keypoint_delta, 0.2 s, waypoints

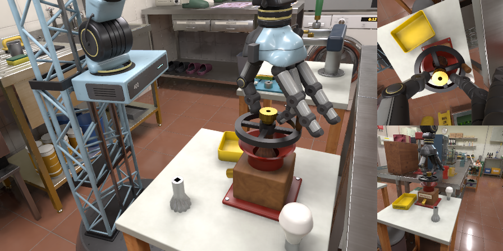R 148 285 542, 0 100 0, 64 0 -77, 44, tips 0 -35 176, 30 122 159, 0 33 178, -30 122 159. Camera 1357, -4 50 87, 100 8 0

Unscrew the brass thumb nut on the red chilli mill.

R500500500524500508476500493t500500500i500503497m500500500r500503497
